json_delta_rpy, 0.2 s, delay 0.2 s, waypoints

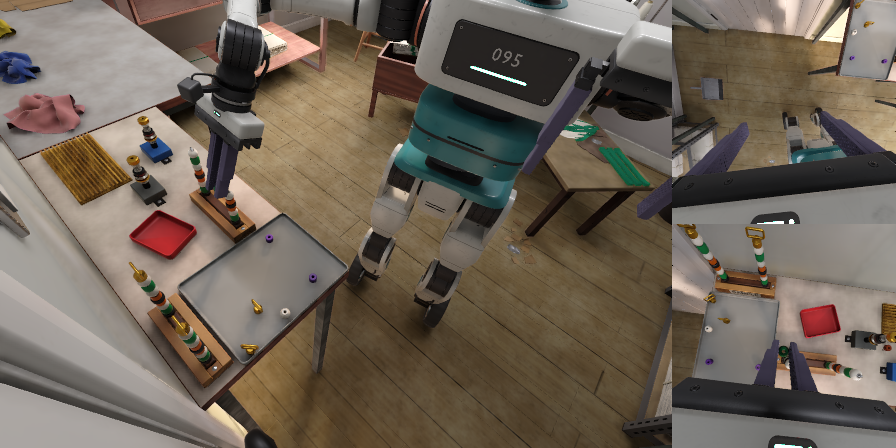R 507 -380 182, 37 -10 -92, -26 -97 0, 18. L 380 159 393, 0 0 -100, 0 -100 0, 128. Base. Camera 802 10 667, -56 -25 -79, -49 87 8

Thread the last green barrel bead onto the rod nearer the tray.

{"right": {"position": {"x": -45.8, "y": -9.6, "z": 22.1}, "rotation": {"roll": 0.1, "pitch": 0.3, "yaw": 0.4}, "grip": 0.12}, "left": {"position": {"x": 0.2, "y": 0.0, "z": -0.4}, "rotation": {"roll": 0.0, "pitch": -0.1, "yaw": 0.0}}}
